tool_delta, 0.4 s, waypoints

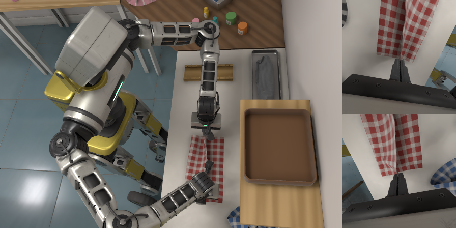R -87 1150 254, -9 99 6, 99 10 -11, 2. L -60 1149 505, -10 99 -4, -99 -9 10, 2. Base. Camera 1222, -15 88 46, 98 17 0

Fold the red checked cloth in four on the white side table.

R498531521496501500498 L500469522503501500499 B500500500
